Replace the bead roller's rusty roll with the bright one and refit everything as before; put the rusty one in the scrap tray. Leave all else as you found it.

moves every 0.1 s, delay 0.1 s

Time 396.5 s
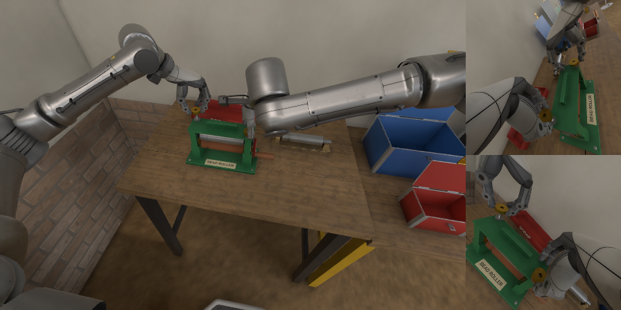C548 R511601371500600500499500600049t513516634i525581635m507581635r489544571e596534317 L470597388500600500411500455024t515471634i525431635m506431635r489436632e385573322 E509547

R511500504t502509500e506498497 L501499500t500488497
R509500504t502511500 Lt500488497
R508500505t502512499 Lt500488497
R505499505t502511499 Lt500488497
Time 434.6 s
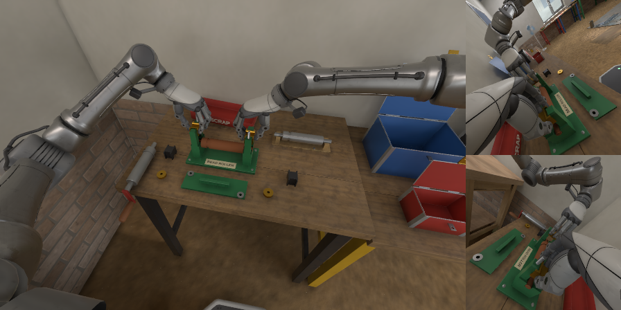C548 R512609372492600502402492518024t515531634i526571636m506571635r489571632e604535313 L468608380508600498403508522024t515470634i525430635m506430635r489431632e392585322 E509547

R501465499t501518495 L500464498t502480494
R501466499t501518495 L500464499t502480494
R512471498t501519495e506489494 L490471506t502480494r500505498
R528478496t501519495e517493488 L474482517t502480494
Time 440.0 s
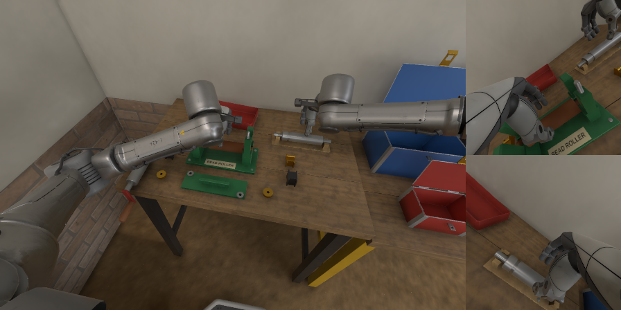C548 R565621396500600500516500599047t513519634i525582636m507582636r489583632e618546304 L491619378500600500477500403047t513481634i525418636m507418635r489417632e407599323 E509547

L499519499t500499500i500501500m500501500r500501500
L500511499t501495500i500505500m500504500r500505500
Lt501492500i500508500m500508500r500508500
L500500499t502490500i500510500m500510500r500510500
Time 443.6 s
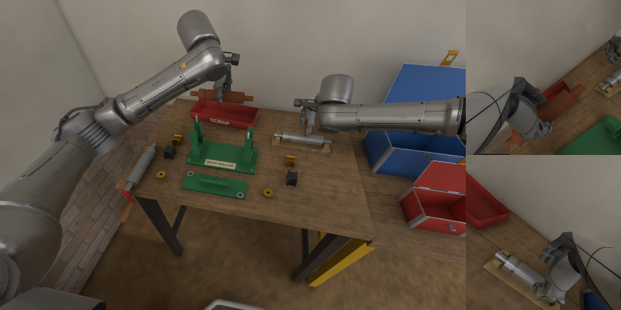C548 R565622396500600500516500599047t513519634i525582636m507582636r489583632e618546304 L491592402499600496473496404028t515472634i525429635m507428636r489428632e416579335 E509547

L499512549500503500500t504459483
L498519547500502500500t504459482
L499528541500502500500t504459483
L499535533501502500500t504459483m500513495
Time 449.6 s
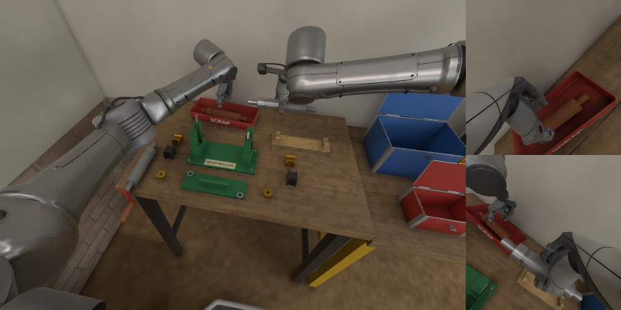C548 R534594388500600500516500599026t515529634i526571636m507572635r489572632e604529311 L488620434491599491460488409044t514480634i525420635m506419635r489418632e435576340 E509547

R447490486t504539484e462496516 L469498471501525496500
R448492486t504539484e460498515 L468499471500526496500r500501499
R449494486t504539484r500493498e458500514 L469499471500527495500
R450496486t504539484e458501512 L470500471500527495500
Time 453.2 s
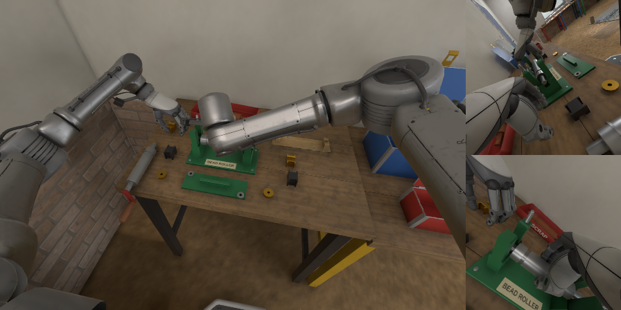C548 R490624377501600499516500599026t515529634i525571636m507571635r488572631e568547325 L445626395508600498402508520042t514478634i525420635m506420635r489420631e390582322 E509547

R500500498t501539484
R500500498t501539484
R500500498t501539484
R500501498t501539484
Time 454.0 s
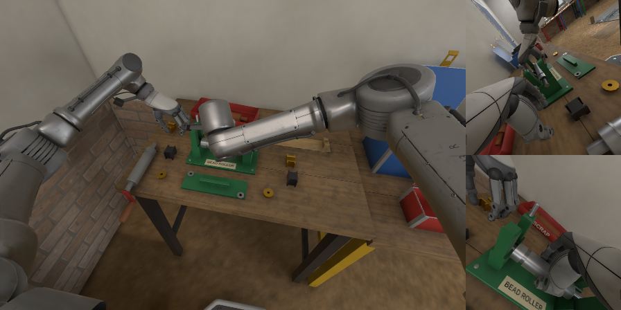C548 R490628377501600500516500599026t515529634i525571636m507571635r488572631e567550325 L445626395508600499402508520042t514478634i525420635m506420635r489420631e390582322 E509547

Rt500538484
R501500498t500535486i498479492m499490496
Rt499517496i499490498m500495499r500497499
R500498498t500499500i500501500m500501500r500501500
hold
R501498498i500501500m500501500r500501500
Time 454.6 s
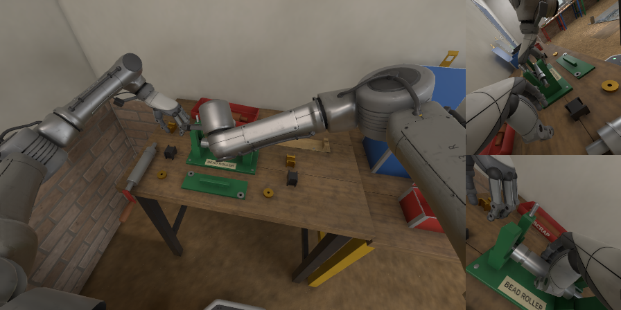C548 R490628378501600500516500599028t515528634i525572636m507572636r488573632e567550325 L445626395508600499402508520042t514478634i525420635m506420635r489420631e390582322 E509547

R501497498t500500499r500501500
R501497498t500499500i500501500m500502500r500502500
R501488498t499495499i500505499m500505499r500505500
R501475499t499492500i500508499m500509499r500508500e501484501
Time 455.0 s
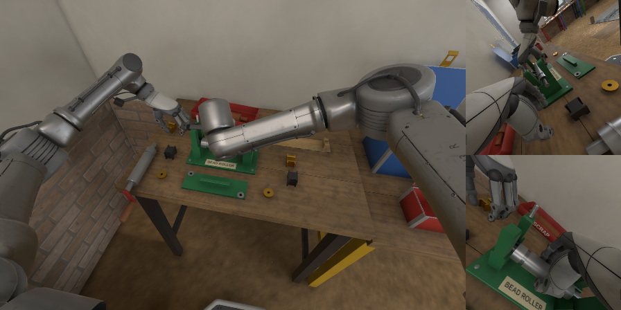C548 R490627378501600500516500599032t514526634i525574636m507574636r488574632e568550325 L445626395508600499402508520042t514478634i525420635m506420635r489420631e390582322 E509547

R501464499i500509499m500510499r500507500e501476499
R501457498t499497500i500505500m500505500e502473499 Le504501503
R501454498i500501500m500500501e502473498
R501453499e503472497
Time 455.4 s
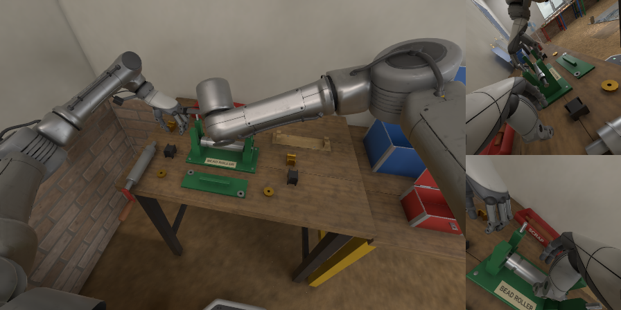C548 R490613377501600500516500599050t513518634i525584635m507584635r488583632e569540325 L445625395508600498402508520042t514478634i525420635m506420635r489420631e390582322 E509548

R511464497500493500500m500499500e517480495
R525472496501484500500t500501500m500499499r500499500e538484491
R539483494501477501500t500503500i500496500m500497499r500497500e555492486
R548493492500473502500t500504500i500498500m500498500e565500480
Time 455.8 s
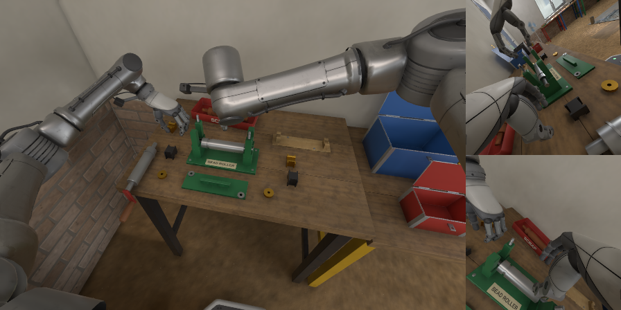C548 R495597377501600501505499600048t513519634i525583635m507583635r488583632e578530322 L445626396508600498402508520042t514478634i525420635m506420635r489420631e391582322 E509547

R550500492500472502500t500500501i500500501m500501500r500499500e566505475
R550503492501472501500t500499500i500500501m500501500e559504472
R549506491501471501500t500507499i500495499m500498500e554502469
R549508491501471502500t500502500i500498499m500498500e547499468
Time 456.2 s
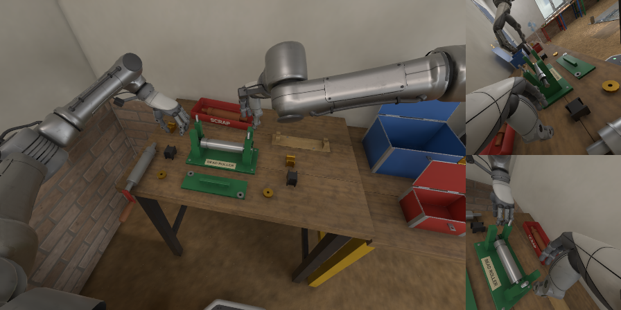C548 R515596374499600502465498593046t514520634i525582636m507582635r488581632e605530312 L445626396508600499402508520042t514478634i525420635m506420635r489420631e390582322 E509547

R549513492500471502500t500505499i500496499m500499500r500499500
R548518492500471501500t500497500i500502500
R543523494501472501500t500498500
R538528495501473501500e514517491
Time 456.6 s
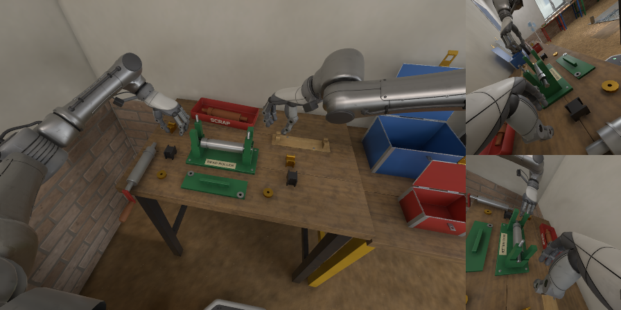C548 R535602371496600502428496569038t514525633i525578635m507580635r488580632e622528299 L445626396508600499402508520042t514478634i525420635m506420635r489420631e390582322 E509547

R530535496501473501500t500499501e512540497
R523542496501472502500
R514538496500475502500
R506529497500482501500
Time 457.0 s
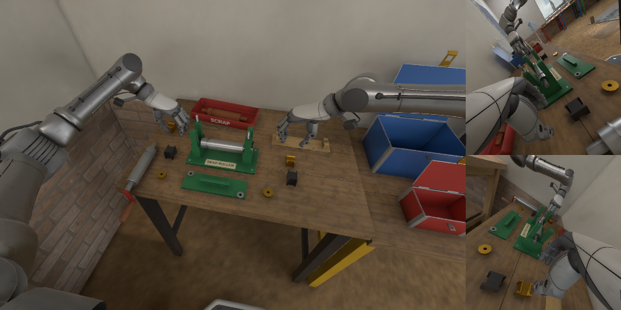C548 R548616370493600502406493535042t514522634i525580635m507580635r488580632e627541296 L445626396508600499402508520042t514478634i525420635m506420635r489420631e390582322 E509547

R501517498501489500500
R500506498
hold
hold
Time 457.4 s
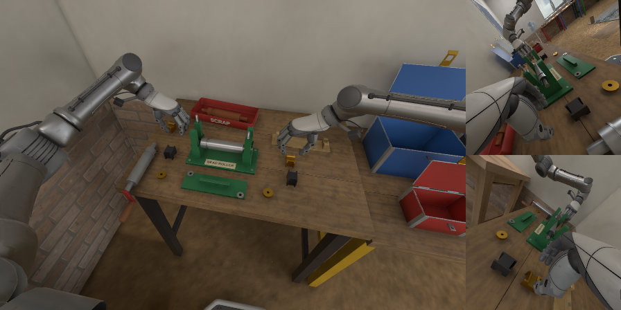C548 R549625369492600502402491517042t514522634i525580635m507580635r488580632e626551297 L445626395508600499402508520042t514478634i525420635m506420635r489420631e390582322 E509547

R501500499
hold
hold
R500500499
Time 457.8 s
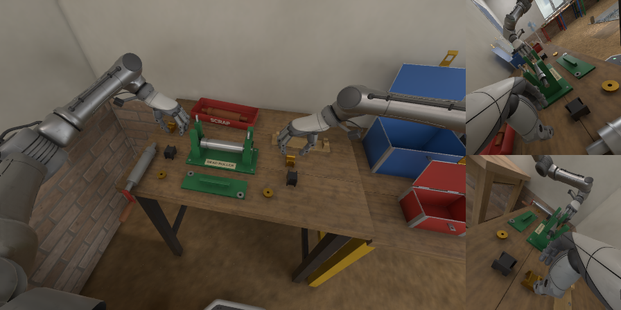C548 R550625369492600502402492517042t514522634i525580635m507580635r488580632e626551297 L445626396508600499402508520042t514478634i525420635m506420635r489420631e390582322 E509547

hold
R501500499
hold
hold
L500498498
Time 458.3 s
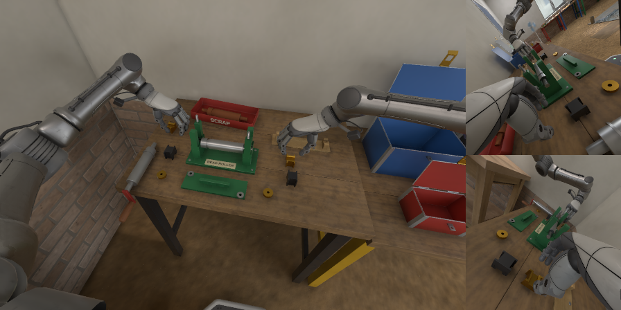C548 R550626369492600502402492517042t514522634i525580635m507580635r488580632e626551297 L445626396508600499402508520042t514478634i525420635m506420635r489420631e390582322 E509547

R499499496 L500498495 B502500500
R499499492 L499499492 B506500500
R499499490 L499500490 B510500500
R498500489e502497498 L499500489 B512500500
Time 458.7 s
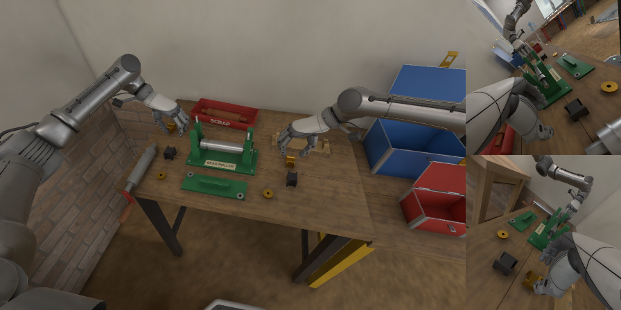C548 R550625367492600502402492517042t514522634i525580635m507580635r488580632e627551297 L445625394508600499402508520042t514478634i525420635m506420635r489420631e389583321 E509547

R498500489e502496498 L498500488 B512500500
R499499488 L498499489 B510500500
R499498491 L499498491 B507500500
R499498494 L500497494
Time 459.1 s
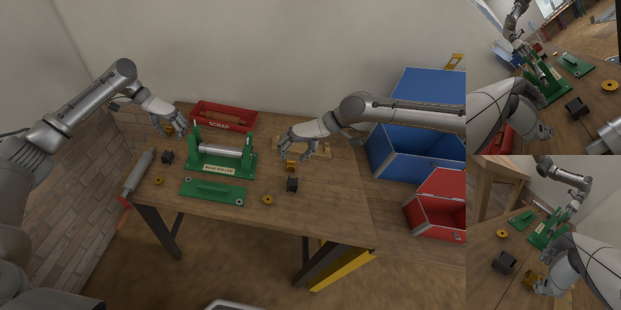C548 R549626362492600502402492517042t514522634i525580635m507580635r488580632e628549294 L444626389508600499402508520042t514478634i525420635m506420635r489420631e385584317 E509547

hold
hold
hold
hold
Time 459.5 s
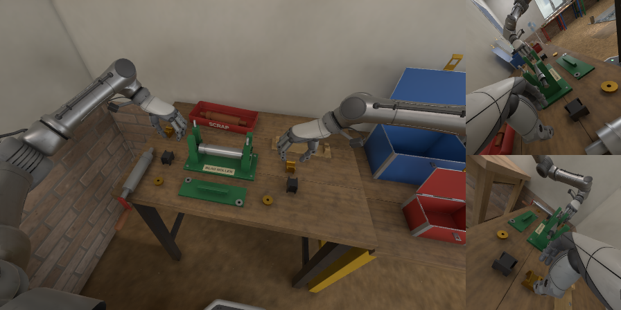C548 R548625362492600502402492517042t514522634i525580635m507580635r488580632e629548295 L444626389508600499402508520042t514478634i525420635m506420635r489420631e384584317 E509547

R501509500500498500500 L495500509500502500500
R502517499500497500500 L489499520500504500500
R502521499 L484500530500506500500
R501519500 L480501534500507501500
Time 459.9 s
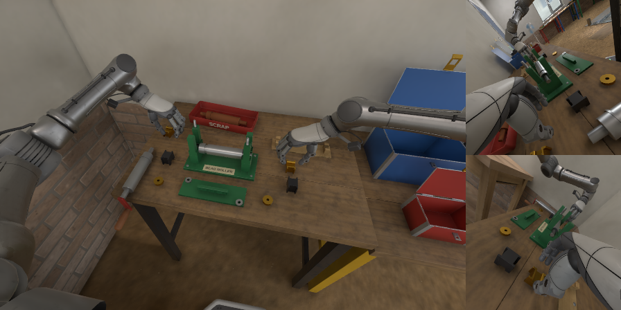C548 R549631362492600501401492514042t514522634i525580635m507580635r488580632e628551295 L440626395508600498403509524042t514478634i525420635m506420635r489420631e388582321 E509547

R500515499 L481505531500507501500
R500510499t500502500m500499501r500497500 L485510524501506501500
R500506498t501506500i500496501m500495501r500494500 L492517512501503501500
R500502498t501509500i500492500m500492500r500491500 L498520502
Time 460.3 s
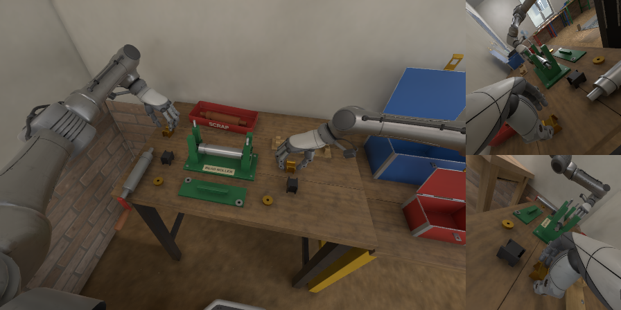C548 R549637362492600501401492514041t514523634i525580635m507580635r488578632e627556295 L433630407509600497406509532042t514478634i525420635m506420635r489420631e405574333 E509547

R500500498t501505500i500490500m500490500r500494500 L500518498
R500499499t501504500i500494500m500494500r500494500 L500512497t500498500i500501500m500502500r500501500
Rt500500499i500501500m500498500 L500506497t501494500i500505500m500506500r500504500
Rt501509498i500498499m500499499r500496500 L501502497t501491500i500508500m500509500r500508500
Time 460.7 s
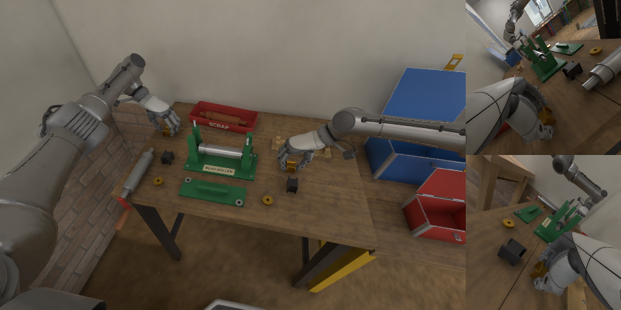C548 R549637362492600501401492514027t515528635i525572636m507571636r488570632e627557296 L432637408508600497406509533040t514477634i525421635m506422635r489420631e411575336 E509547

Rt502517496i499493498m500498498r500497499 Lt501493500i500510500m500505500r500510500
Rt502521494i499489497m500496498r500496499 Lt501496500i500505500m500505500r500504500
Rt502520494m500495498 Lt500499500i499500500m500501500r500504500
Rt502520494i499488497m500494498 Lt501491498i499503499m500502499r499500500
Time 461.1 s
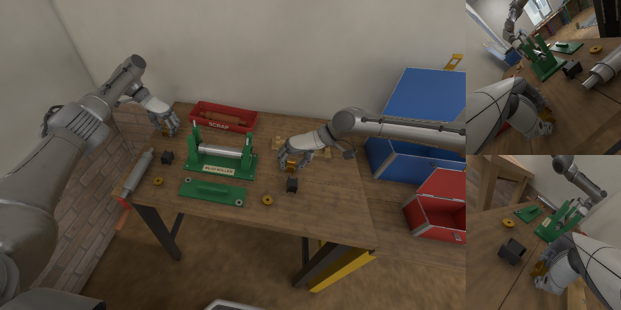C548 R549637362492600501401492514024t515531634i525572635m507571635r488569632e627557296 L432638408508600497406508533027t515472635i525429636m506429636r489429631e412575336 E509547

Rt501519494 Lt502484495i499507498m500504498r500501500
Rt501519494r501495498 Lt502479494i499511497m500506498r500502499
Rt501519494 Lt501481494m500506498r500503499
Rt501520494 L501498497t501481495i499512497m500507498
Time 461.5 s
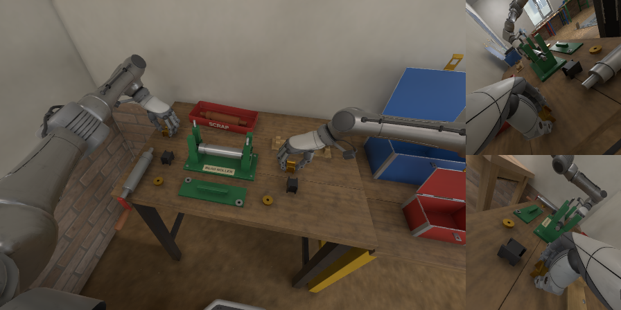C548 R549637362492600501401492514024t515531634i525571635m507571635r489569632e627557296 L432638408508600497406508533024t515469634i525428635m506429635r489429631e412575336 E509547

Rt501520494i499489497r500496499 Lt501481494
Rt501520494 Lt501481494i499511497
Rt501520494 Lt501481494
Rt501520494 Lt501481494
R500498498t501520494 L501498495t501481494
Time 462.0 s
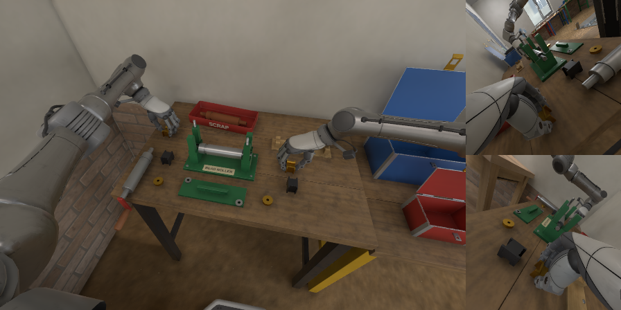C548 R549637362492600501401492514024t515531634i525571635m507571635r489569632e627557296 L432638408508600497406508533024t515469634i525429635m507429635r489429631e412575336 E509547

Rt501520494 Lt501481494
Rt502520494 L500498495t501481494
Rt502520494 Lt501481494
Rt502520494 Lt501481494
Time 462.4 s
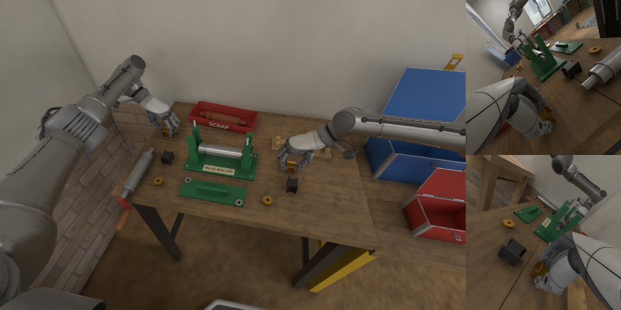C548 R549637362492600501401492514024t515531634i525571635m507571635r489569632e627556295 L432638407508600497406508532024t515469634i525429635m507429635r489429631e410576335 E509547

Rt502520494 L501498497t501481494
R500491499t502520494e497494504 L501491497t501481494
R499477499t502520494 L501478497t501481494
R498462499t502520494 L501464496500499500500t501481494
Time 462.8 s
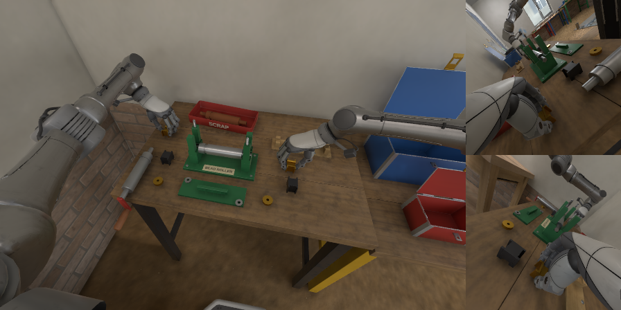C548 R549635362492600501401492514024t515531634i525571635m507571635r489569632e627555295 L432635407507600497406508533024t515469634i525429635m507429635r489429631e409576334 E509547

R497450498t502520494 L503451494t501481494e485485497
R494445498t502520494 L506447491500498500500t500481494e482483496
R489445499500501500500t502520494 L509447489500497499500t500481494
R482448501t502520494 L514451485500497499500t500481494
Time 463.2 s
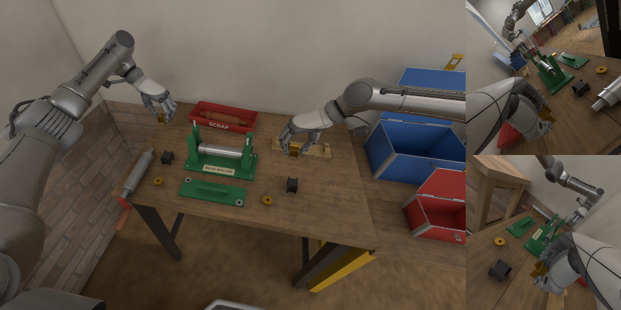C548 R547614362492600502401492515024t515531634i525571635m507571635r489569632e629544294 L434616405507600498405507530024t515469634i525429635m507429635r489429631e400571332 E509547

R473451501t502520494e486475511 L519453480t500481494
R464460502t502520494e479477517 L524460475500498500500t500481494
R456469502500501500500t502520494e474483521 L530467470500498499500t500481494
R451480502t502520494m499495499e470490524 L534476466499498499500t500481494
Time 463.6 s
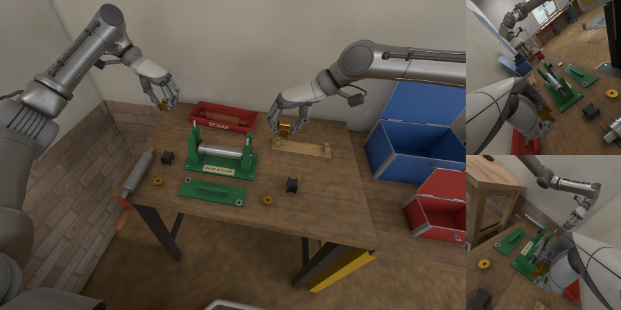C548 R533595363492600501402492516024t515531634i525571635m507571635r489569632e624533298 L443597396507600499404507527024t515469634i525429635m507429635r489429631e391568327 E509547

R449490503t502520494e467494525 L536484464499498499500t500481494
R456501502t502520494e469497522 L538492463499497499500t500481494
R471509501t502520494e478504516 L538498463t500481494
R486510500501501500500t502520494 L533503468500498499500t500481494
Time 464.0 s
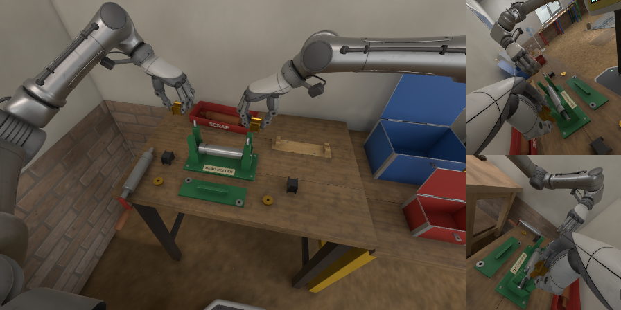C548 R513593365493600501402493516024t515531634i525571635m506571636r489569632e611528308 L459592381507600498403507524024t515469634i525429635m507429635r489429631e386570323 E509547

R496505499t502520494 L523509478t500481494
Rt502520494 L513509488t500481494
Rt501520494 L505505495t500481494
R501499498500500501500t501520494 Lt500481494
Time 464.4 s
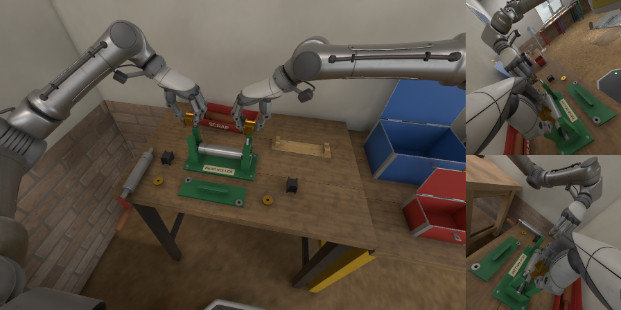C548 R511595365493600501402493517024t515531634i525571635m506570636r489569632e608529310 L467596373507600499403507522024t515469634i525429635m507429635r489429631e384574321 E509547

R501499498t501520494 L500498499500500499500t499481494
Rt501520494 Lt499481494
Rt501520494 L501498499t499481494
Rt501520494 Lt499481494
Rt501520494m500495498 L501499501t499481494
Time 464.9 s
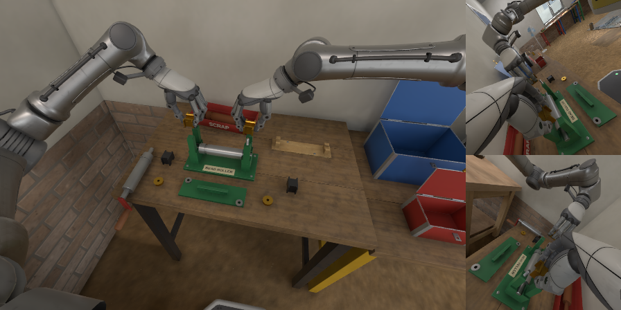C548 R511595365492600501402492517024t515531634i525571635m506570635r489569632e608530310 L467596373508600498403508522024t515469634i525429635m507429635r489429631e384575321 E509547

Rt501520494 L501499501t499481494
Rt501520494 Lt499481494
Rt501520494 Lt499481494
Rt501520494 Lt499481494
Rt501520494 Lt499481494
R501500499500499500500t501520494 L501501499t499481494
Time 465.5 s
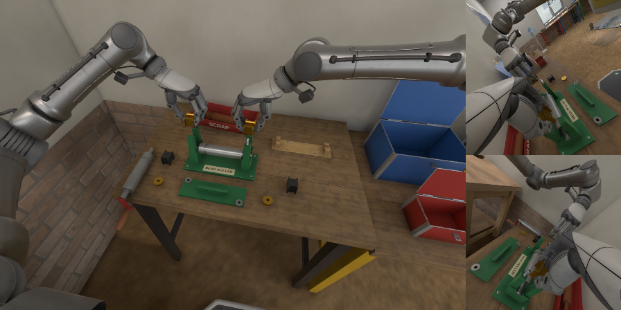C548 R511595365492600501402492517024t515530634i525571635m506570635r489569632e608530310 L467596374508600498403508522024t515469634i525429635m507429635r489429631e385575321 E509547

R501504500500496499500t501520494 L500505499500502501500t499481494
R501509500499496499500t501520494 L500510499t499481494
R501514500t501520494 L500514499t499481495
R501516498t501520494 L501515498t499481495
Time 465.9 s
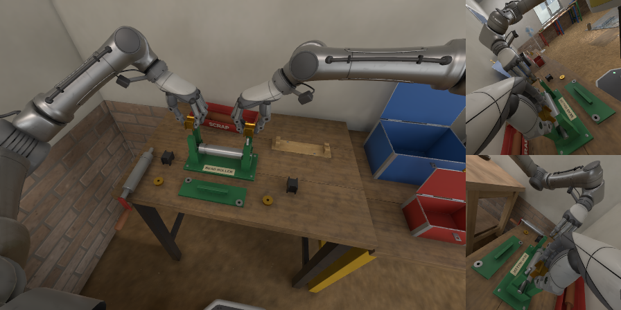C548 R511599365493600500401493513024t515530634i525571635m506570635r489569632e607532311 L467600374507600498403508524024t515469634i525429635m507429635r489429631e385576321 E509547

R501513498t501520494 L501512498t499481494
R501512498t501520494 L501510498t499481494
R501512498t501520494 L501511499t498481494
R501515499t501520494e497510503 L501515499t498481494m499506498
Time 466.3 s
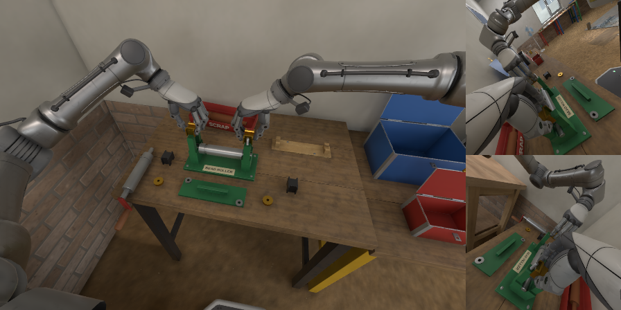C548 R511605365493600500401493513024t515530634i525571635m506570635r489569632e607536311 L467606374507600498403508524024t515469634i525429635m507429635r489429631e385579320 E509547

R501519499t501520494e497512503 L501519498t498481494
R500521499t501520494e496512503 L500521498t498481494
R501522498t501520494 L500521499t498481494e502509498
R500518498t501520494 L501518499t498481494e503506499
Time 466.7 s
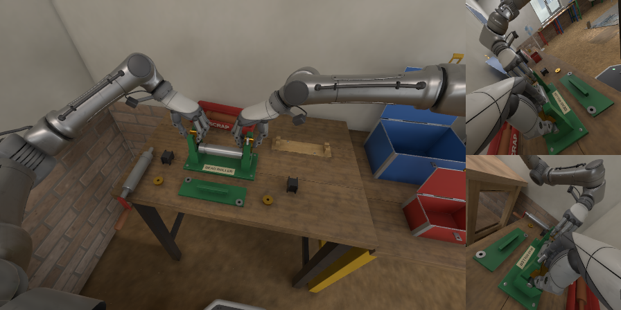C548 R511613365493600500401493513024t515530634i525571635m506570635r489569632e606539312 L466614374507600498403508524024t515469634i525429635m506429635r489429631e385583318 E509547

R501513499t501520494 L501512498t498481494
R501507499t501520494 L501506498t498481494
R501502498t501520494 Lt498481494
Rt501520494 Lt498481494
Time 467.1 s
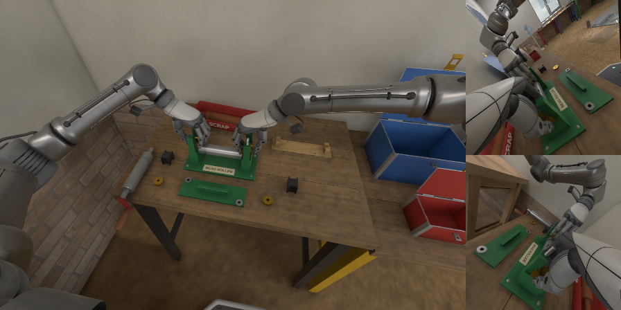C548 R511619365493600500401493513024t515530634i525571635m506570635r489569632e606543313 L467620374507600498403508524024t515469634i525429635m506429635r489429631e386585317 E509547

Rt501520495 Lt498481494
Rt501519495m500496499 L500499499t498482494
Rt500509498i499495499m500498500r500498499 Lt499491498i500505499m500503499r500501500
R500499499t500500499i500501500m500499500r500501500 Lt500500501i500499500m500501500r500499500
R500498499t500499500m500501500 L501498499t500501500m500499500
Ri500501500r500501500 Li500499500r500499500
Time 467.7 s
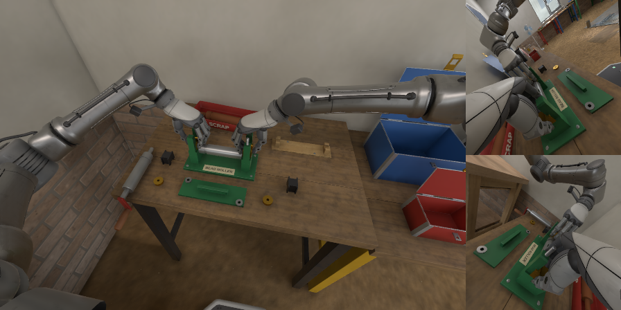C548 R511619365493600500401493513026t515529634i525572635m506571635r489569632e606543313 L467620374507600498403508524025t515471635i525429636m506429635r489429631e385585317 E509547

Rt500500499i500501500m500502500r500501500 L500497499t500500499i500499500m500499500r500499500
R501497499t500499500i500502500m500502500r500502500 Lt500501500i500498500m500498500r500498500
R501489499t499495500i500505500m500505500r500506500 L501490498t499505500i500495500m500495500r500495500
R500478498t499493500i500506500m500507500r500510500 L501478498t499507500i500493500m500493500r500493500
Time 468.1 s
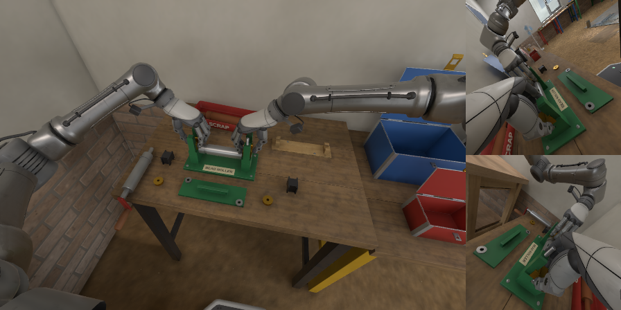C548 R511619365493600500401493513029t515528634i525574635m506573636r489571632e606543313 L466619374507600498403508524029t515472634i525426636m506427636r489427631e385585317 E509547

R500467498t499495500 L501467499i500495500r500494500
R501461498 L501460499
R501457499r500501499e501481497 L501457499
R501457499e500480497 L501456499m501500500
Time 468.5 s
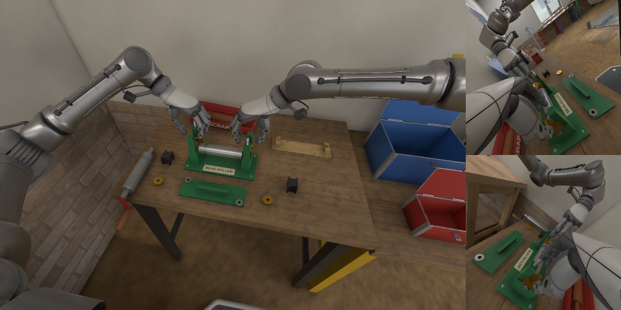C548 R511606365493600500401493513042t514522634i525579635m506579636r489581632e607537312 L467607374507600498403507524042t514478634i525420636m506420636r488420631e385579320 E509547

R503459497e501481496 L491466494
R506463495e504483494 L476481487500500501500t500499500
R517476488500500499500e514488488 L463493482t500502500i500497500m500497500r500497500
R532492478e526493480 L456500479500500501500
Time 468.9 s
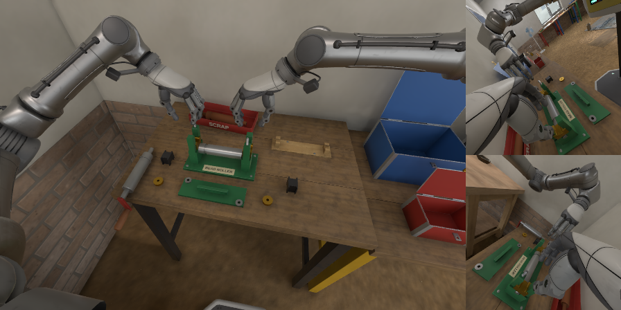C548 R512589365493600500401493513042t514521634i525579635m506580636r489581631e608528309 L462593371507600499403507524042t514479634i525420636m507420636r488420631e381572319 E509547

R542506474500501499500e534500474 L455506477500499502500
R544513473500502498500 L456510477500499503500
R542521474 L456515478t500501500
R537528477499501498500 L457519480499500502500
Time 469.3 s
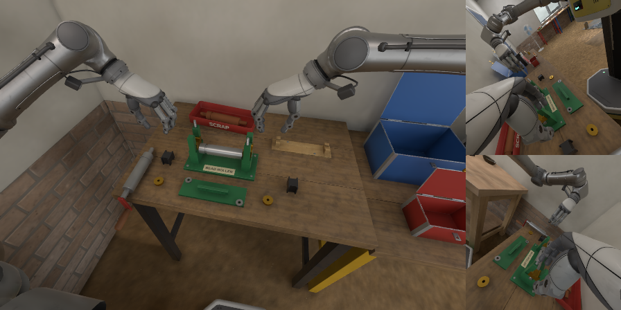C548 R528590355495600501401495515042t514521634i525579635m506580636r489581631e622526298 L442595363505600500403505523047t513480634i525417636m507417636r488417631e367569305 E509547

R531536481499501498500e519514483 L460526481500500502500
R525542484499501498500e514516488 L464533483500500502500
R519545488499501498500e508518495 L471538486500499502500
R513547491500501498500e503521501 L480543489500499502500
